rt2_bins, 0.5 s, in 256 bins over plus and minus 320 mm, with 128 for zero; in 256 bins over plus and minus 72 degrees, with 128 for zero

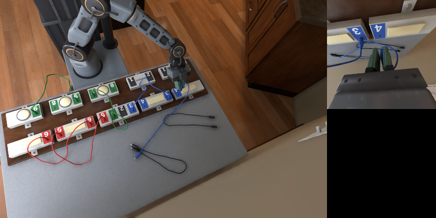R 406 380 90, 48 3 -88, -7 100 0, 12. Base. Camera 774 31 867, -33 26 -91, 41 91 11

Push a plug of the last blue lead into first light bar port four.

0 128 127 118 128 133 128 254 128 128 128
